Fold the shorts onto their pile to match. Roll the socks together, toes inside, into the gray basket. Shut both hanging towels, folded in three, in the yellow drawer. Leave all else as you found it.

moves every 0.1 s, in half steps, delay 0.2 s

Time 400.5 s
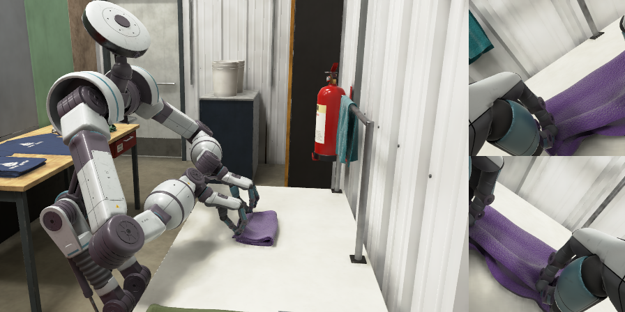C515 R502668611525597497596475488000t522558649i534566653m506561650e421630507 L514665654528596496405528512000t522444651i533435654m506435652e452613774

R503488501t504520491i498479491m500497499
Rt505521490i502477490e508492497
Rm501496498
Rt504521490m501496498
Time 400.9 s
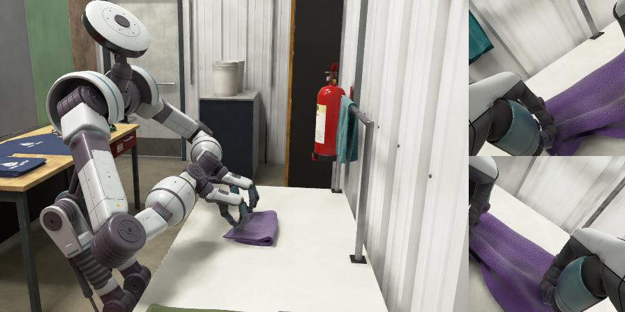C515 R502665611525597497596475488000t520558649i529568655m506562651e422629507 L514665654528596496405528512000t522444651i533435654m506435652e452613774

Ri493486493m501495498
R500500500i493489495
Rt503516492
R500498500501494502500t502504497i495497498m499502500
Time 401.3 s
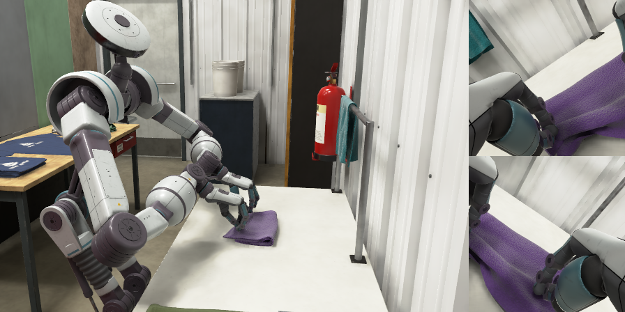C515 R502665611525597497596475488000t521563648i535559652m506563652e423628506 L514665654528596496405528512000t522444651i533435654m506435652e452613774

R498496501499486503500t500479503i498516503m499514502
R497494502499482503500t499459505i499536504m499530504
R494496502500480504500i500532503m498526504
R497496502500478504500t500473502i499520500m500518501
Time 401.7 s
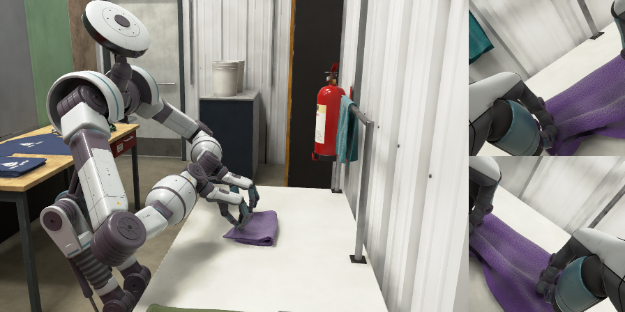C515 R502664611524597498597476494000t519556648i532568654m505571653e423627505 L514665654528596496405528512000t522444651i533435654m506435652e452613774

R497494502500476504500t500490500
R495494503500474504500t501496500i499501499
R495494503500472504500t501499500
R495494503499468506500e502456470
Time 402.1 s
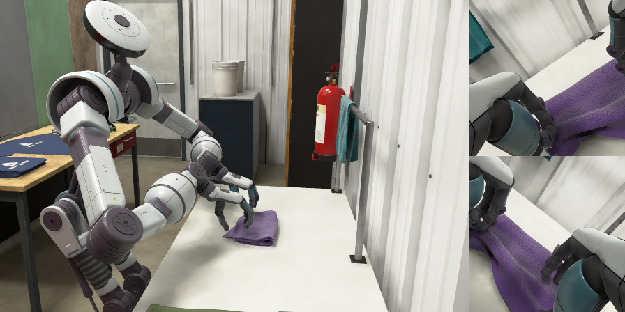C515 R501663612521598501597479509055t520520652i532596656m505595655e422622500 L514665654528596496405528512000t522444651i533435654m506435652e452613774

R496494505499466506500
R496496505499466506500t501501501i499500499m501499499
R496498505500464507500
R496498505499464506500
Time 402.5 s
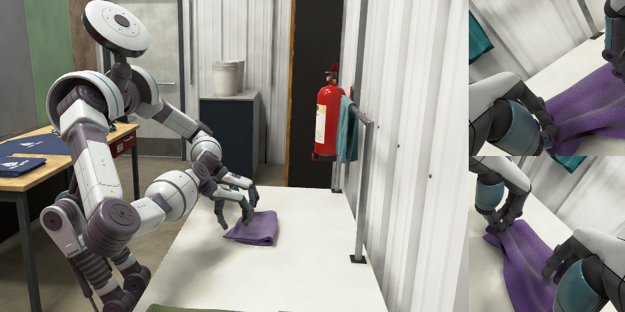C515 R500662613517598504593482531056t520520652i531596655m505596655e422614495 L514665654528596496405528512000t522444651i533435654m506435652e452613774

R496498505498464504500e513454480
R495500508497464502500
R497500507494464502500
R495502508493464500500
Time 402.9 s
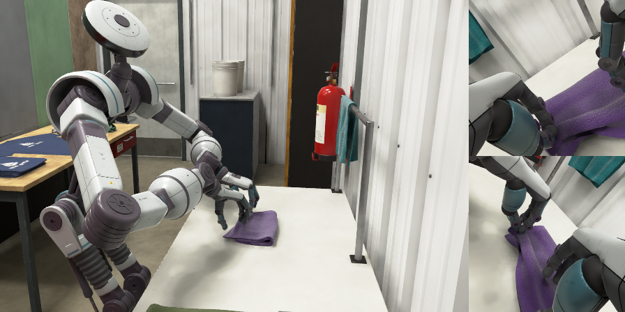C515 R499662614513599506583486554054t521521653i530595654m506595654e424606490 L514665654528596496405528512000t522444651i533435654m506435652e452613774

R497502507492466498500
R497502507494468499500
R497504507494470499500
R499504506494474499500
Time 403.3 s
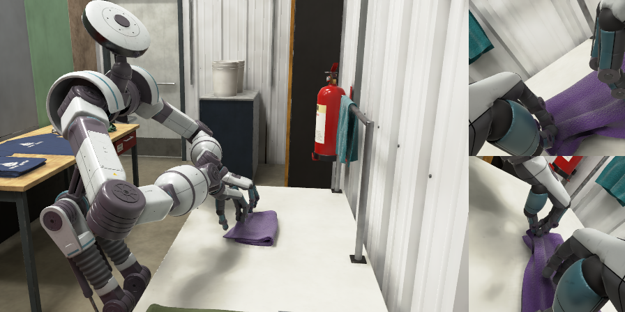C515 R498662616513599503567489573054t521521653i530595654m506595654e428599489 L514665654528596496405528512000t522444651i533435654m506435652e452613774

R497504507493476500500
R497504507496476500500
R498504504496478500500e523474502
R499504503496482500500
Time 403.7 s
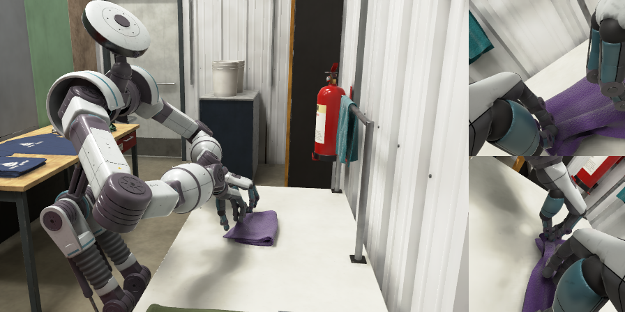C515 R497663617513599501552492585054t521521653i530595654m506595654e432595489 L514665654528596496405528512000t522444651i533435654m506435652e452613774

R498504504496482500500
R498512504497488499500
R500520500
R500518500
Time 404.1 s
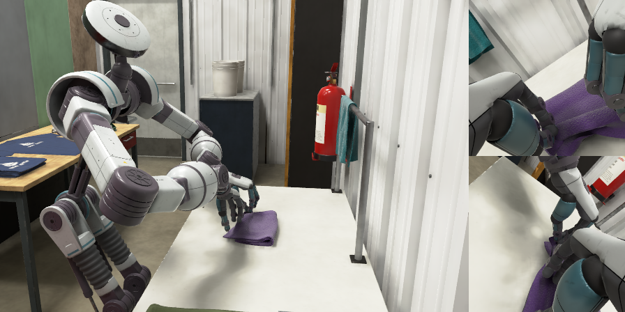C515 R497664618513599500540494592054t521521653i530595654m506595654e436591490 L514665654528596496405528512000t522444651i533435654m506435652e452613774

R500508500
hold
hold
hold
R500508500
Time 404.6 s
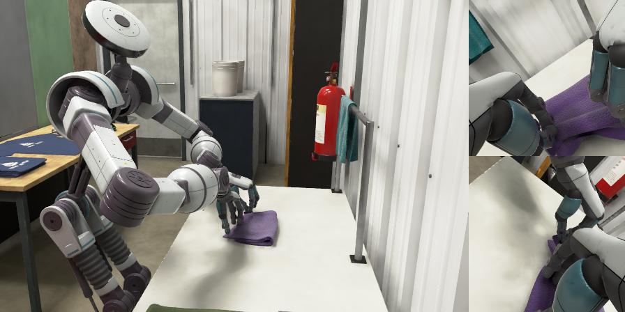C515 R497667618514599500539494592054t521521653i530595654m506595654e436592490 L514665654528596496405528512000t522444651i533435654m506435652e452613774

R500516500
R500520500
R500516500
R500512500
R500508500t500502500i500499500m500499500
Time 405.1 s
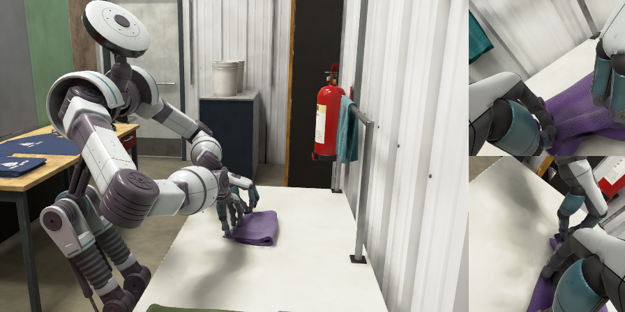C515 R497669618514599500540494592054t521521653i530595654m506595654e436593491 L514665654528596496405528512000t522444651i533435654m506435652e452613774

R501508502t501503500
R502508503t502512498i500493499m500496499
R505508504t503524496i499485498m500492499
R504506507t504534492i499479496m500489498
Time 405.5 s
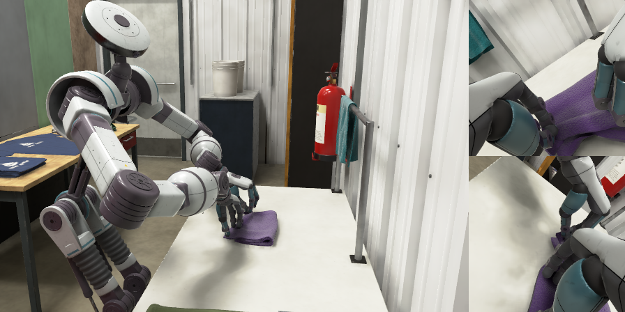C515 R497670618514599500539495592054t520521653i530595654m506594654e436593491 L514665654528596496405528512000t522444651i533435654m506435652e452613774

R504504507t503528492i500482496m500489497
R503502505502500499500t502517495i500487497m500489498
R502502503t500505499
R502500503502500499500t500503500i500493499m500495500
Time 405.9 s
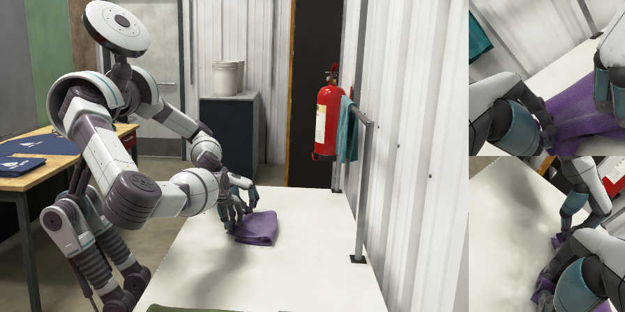C515 R498671619514599500539495592008t524551647i529576651m506583652e437594492 L514665654528596496405528512000t522444651i533435654m506435652e452613774

R503500505503500501500t499502500i500494499m500496500
R504502507t499501500
R503502508502500499500t499502500i500495499m500497500
R502502506t500504500i500494499m500497500
